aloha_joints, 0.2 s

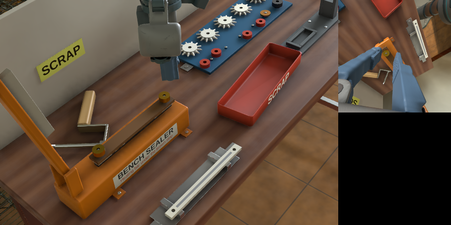R joints -20 33 88 6 66 -50, 554 211 163, -16 4 -99, -91 39 17, 32. Torso joints 243. Base. Camera -109 459 740, 68 -24 -69, -41 -91 -8
[-0.342, 0.582, 1.542, 0.104, 1.158, -0.877, 0.36, 0.243, 0.000, 0.000, 0.000]

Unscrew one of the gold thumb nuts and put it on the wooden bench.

[-0.357, 0.637, 1.509, 0.099, 1.156, -1.027, 0.36, 0.243, 0.000, 0.000, 0.000]
